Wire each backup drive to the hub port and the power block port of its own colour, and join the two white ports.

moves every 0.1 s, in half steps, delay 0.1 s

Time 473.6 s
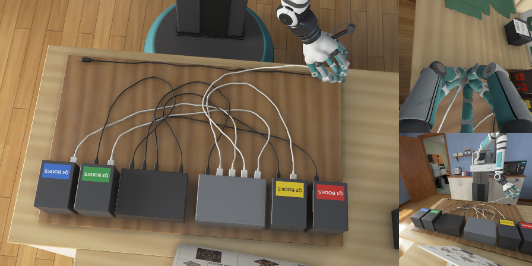C572 R599816400561566457429523434017t500484644i514496643m508511643r493518645l483490645e550675442

R500448490498538498500m498497498
R499450486498538498500t500499500i501501500m501501500r498492497l503507498
R500452480498538498500t500495503i506499503m504505503r495496500l497505501
R500460471498540498500m504505503
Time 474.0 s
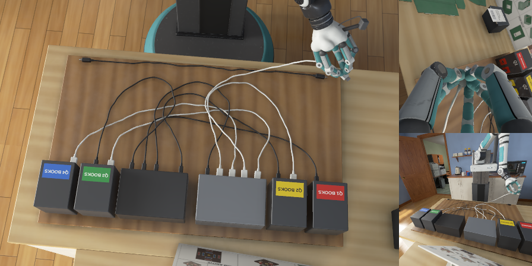C572 R599804397547565441413523456011t500487643i510496642m505508641r495517644l486490644e553665453

R499470459496540499500t500498501i502500501m502502502r497494499l501506499
R500486453496538499500t500504498i495502497m497496497r502490495l508507495
R499504449496538499500t500506497i492503496m495493496r504488494l511508494
R499516449496540499500
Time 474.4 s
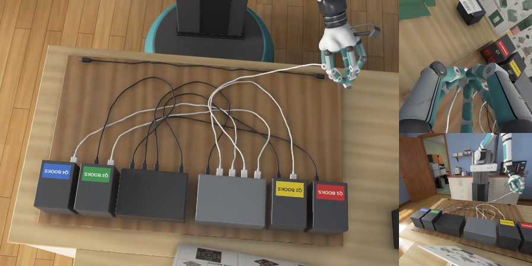C572 R598798387527563427404524485014t500485644i512496643m507510643r494518645l484490645e555663458

R497524449496540499500t500502499i496501498m498497498
R498526451496538501500t500499500i501500500m501500500r498492498l503507498
R496530452498538500500t500495503i506499503m504505503r495496501l497505501
R497536449498534498500t500495502r495496500
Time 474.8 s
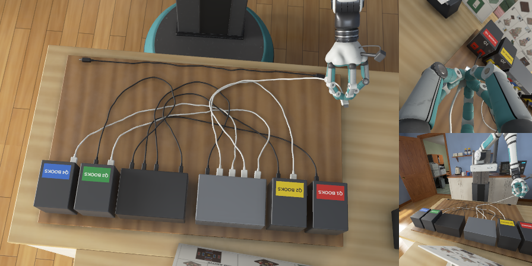C572 R598803376505561421404524512012t500486643i511496642m506509642r495518644l486490644e562671455

R496544442498526498500t500498501i503500501m502502501r497494499l501506499
R494554432498516500500t500504498i495502497m497496497r502489495l508507495
R492562422t500506497i492502496m495493496r504487494l511508494
R491568418r503488494l510508494
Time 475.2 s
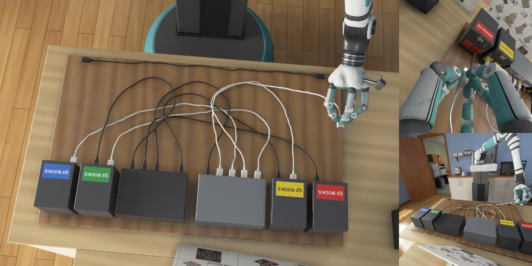C572 R597813362492560420407524528014t500485644i512496643m507510642r494518645l484490645e567685448

R490568416i496501498m498497498
R494564424t500499500i501500500m501501500r498492497l503507497
R494556432t500495502i506499503m505505503r495497500l498505500
R494548444
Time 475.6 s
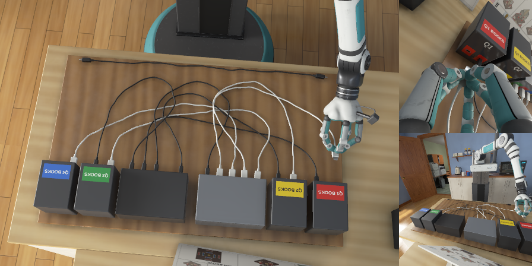C572 R596827345491560420407524528012t500486643i511496642m505508641r495518645l485490644e565702438

R494540454t500498501i503500501m502502502r497494499l501506499
R497530466t500504499i495502497m497496498r502489496l507507496
R497520476t500506497i492503495m495494496r504487494l510508494
R497512486r503488494
